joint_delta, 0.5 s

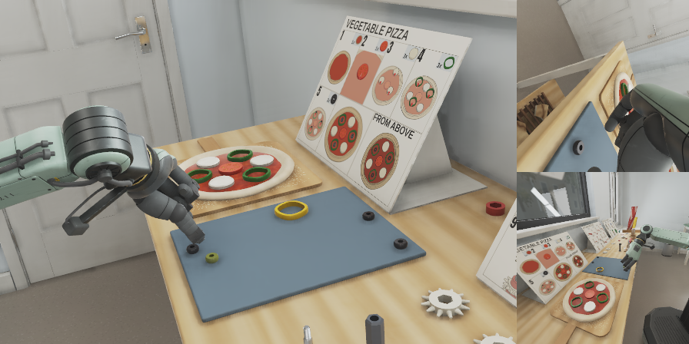R joints 35 -10 111 44 -81 -114, 480 -104 906, 51 -20 -84, 37 93 0, 37, tips 20 18 137, 20 95 138, 8 53 89, -13 49 79. Torso joints 775. Base. Camera 103 -758 1299, 57 72 -39, 74 -66 -12

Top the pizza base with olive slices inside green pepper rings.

R504499487501507488490t502507492i502492492m500500499r500500500 B500500500
